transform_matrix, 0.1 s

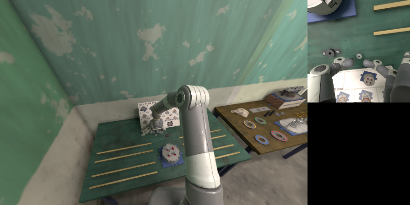R 599 151 56, -1 0 -100, -5 100 0, 23, tips 0 -24 158, 30 125 157, 0 22 160, -30 125 157. Base. Camera 26 159 864, 78 2 -63, 3 -100 0
matrix: -0.999 -0.051 -0.006 0.599 -0.051 0.999 -0.004 0.151 0.006 -0.004 -1.000 0.056; gripper: 0.023; thumb: 0.000 -0.024 0.158; index: 0.030 0.125 0.157; middle: 0.000 0.022 0.160; ring: -0.030 0.125 0.157
base: 0.000 0.000 0.000

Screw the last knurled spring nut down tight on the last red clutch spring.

matrix: -0.982 -0.189 0.000 0.606 -0.189 0.982 -0.004 0.154 0.001 -0.004 -1.000 0.054; thumb: 0.000 -0.025 0.158; ring: -0.030 0.124 0.158
